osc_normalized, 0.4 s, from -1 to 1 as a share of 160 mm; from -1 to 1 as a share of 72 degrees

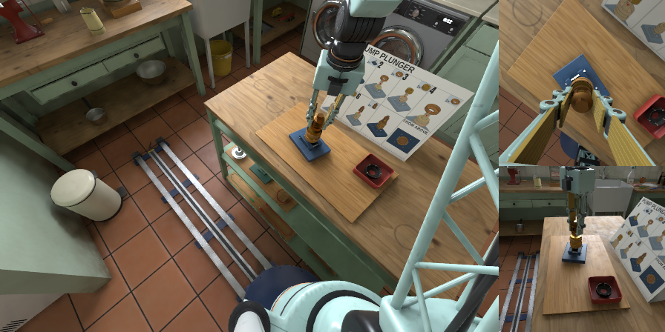R 630 204 978, 0 0 -100, 12 -99 0, 40. Camera 41 235 1578, 46 19 -87, 38 -93 0

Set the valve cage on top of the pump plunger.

[0.000, 0.001, 0.000, 0.004, -0.006, -0.425, 0.69]
